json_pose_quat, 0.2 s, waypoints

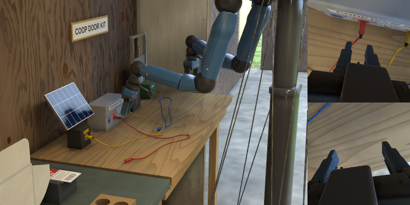R 489 -272 121, 0 0 -100, 0 -100 0, 94. L 553 302 81, 30 7 -95, 21 -98 0, 30. Base. Camera -685 2079 732, 50 -82 -27, -86 -52 -1
{"right": {"position": [0.489, -0.272, 0.121], "rotation": [0.000, -1.000, 0.000, 0.001], "gripper": 0.094}, "left": {"position": [0.553, 0.302, 0.081], "rotation": [0.017, -0.982, -0.103, -0.156], "gripper": 0.030}, "base": [0.000, 0.000, 0.000]}

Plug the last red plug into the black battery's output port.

{"right": {"position": [0.489, -0.272, 0.122]}, "left": {"position": [0.515, 0.329, 0.088], "rotation": [0.025, -0.975, -0.154, -0.155]}}
